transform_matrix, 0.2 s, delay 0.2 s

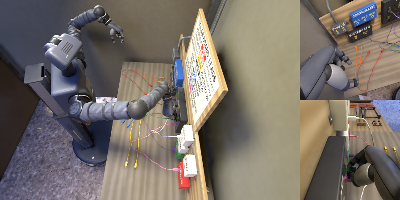R 607 -347 192, 48 -34 -81, -58 -81 0, 0, tips 9 42 121, 15 63 126, 7 45 62, -10 44 55, -22 42 51. L 382 291 362, -6 -25 -97, -97 26 -1, 24, tips 16 -20 125, 15 -74 126, 6 -43 74, -10 -40 66, -22 -39 59. Base. Camera 246 -743 1116, 22 52 -83, 95 -32 5
right matrix: 0.658 -0.582 0.478 0.607 -0.473 -0.813 -0.339 -0.347 0.586 -0.003 -0.810 0.192; gripper: 0.000; thumb: 0.009 0.042 0.121; index: 0.015 0.063 0.126; middle: 0.007 0.045 0.062; ring: -0.010 0.044 0.055; little: -0.022 0.042 0.051
left matrix: -0.250 -0.966 -0.059 0.382 -0.934 0.257 -0.250 0.291 0.257 -0.008 -0.966 0.362; gripper: 0.024; thumb: 0.016 -0.020 0.125; index: 0.015 -0.074 0.126; middle: 0.006 -0.043 0.074; ring: -0.010 -0.040 0.066; little: -0.022 -0.039 0.059
base: 0.000 0.000 0.000

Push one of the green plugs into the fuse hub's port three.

right matrix: 0.659 -0.573 0.487 0.615 -0.468 -0.819 -0.331 -0.346 0.589 -0.009 -0.808 0.190; thumb: 0.018 0.067 0.108; index: 0.023 0.026 0.108
left matrix: -0.250 -0.966 -0.061 0.385 -0.933 0.257 -0.250 0.291 0.258 -0.006 -0.966 0.361; little: -0.021 -0.039 0.060
